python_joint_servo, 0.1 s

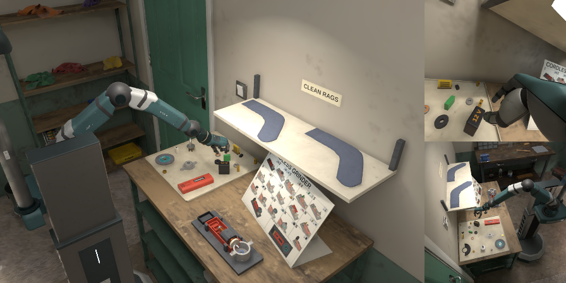R joints 105 46 87 1 28, -96 -689 152, 22 -27 -94, -61 -79 9, 14, tips 15 26 125, 15 67 126, 6 43 74. Torso joints 697. Base. Camera -1283 159 1139, 70 -47 -54, -57 -82 -2
arm.servo_j([1.835, 0.807, 1.520, 0.015, 0.493])
arm.gripper.move(0.014)
arm.move_thumb(0.015, 0.026, 0.125)
arm.move_index(0.015, 0.067, 0.126)
arm.move_middle(0.006, 0.043, 0.074)
torso.move(0.697)
base.move(0.000, 0.000, 0.000)

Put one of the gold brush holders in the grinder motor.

arm.servo_j([1.834, 0.938, 1.354, 0.049, 0.494])
arm.move_index(0.015, 0.068, 0.126)
